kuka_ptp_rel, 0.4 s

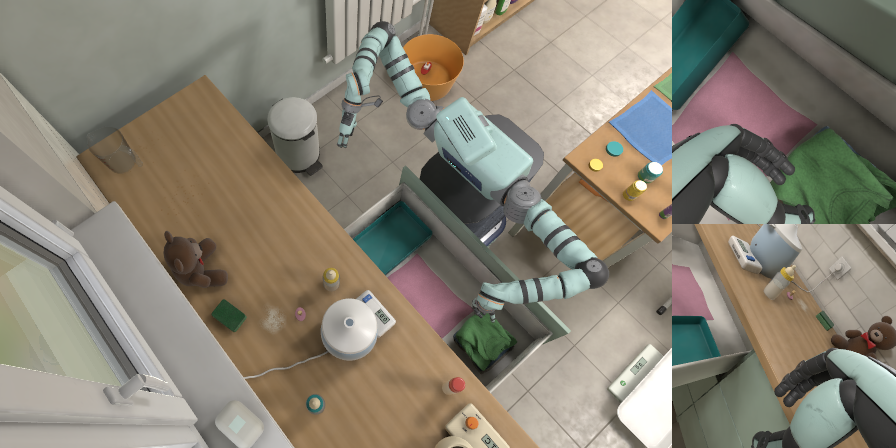R joints 86 128 -36 127 146 -77 34, 416 -312 409, 0 0 -100, 92 40 0, 36, tips 13 15 104, 17 64 105, 3 64 106. L joints 117 107 -102 121 127 -94 -26, 432 415 209, 0 64 -77, 1 77 64, 31, tips 13 -17 105, 17 -61 105, 3 -61 105. Torso joints 97. Base. Camera 1020 364 1883, -23 -29 -93, -76 65 -1

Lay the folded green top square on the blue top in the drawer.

R: GRIP(36.0)
L: PTP_REL {A1 -3.51, A2 -0.55, A3 -1.04, A4 -5.39, A5 -1.57, A6 5.63, A7 -8.18}
L: GRIP(21.3)
L: SET_thumb({thumb_x -0.2, thumb_y -5.3, thumb_z 0.0})
L: SET_index({index_x 0.0, index_y 6.0, index_z 0.0})
L: SET_middle({middle_x 0.0, middle_y 5.5, middle_z -0.2})
